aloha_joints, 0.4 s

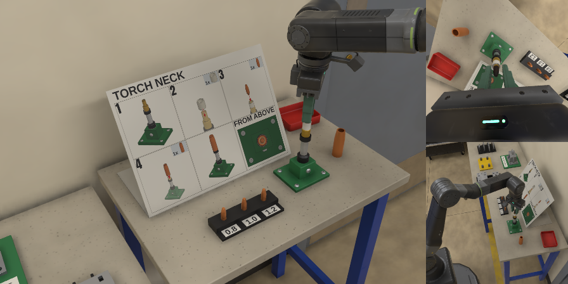R joints -14 43 59 0 78 166, 657 85 1006, 0 0 -100, -48 88 0, 22. Torso joints 421. Camera 157 820 1574, 60 -53 -60, -68 -73 -3
[-0.251, 0.744, 1.029, -0.002, 1.366, 2.894, 0.20, 0.421]

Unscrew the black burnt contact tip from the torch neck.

[-0.251, 0.745, 1.029, -0.002, 1.366, 2.895, 0.00, 0.421]
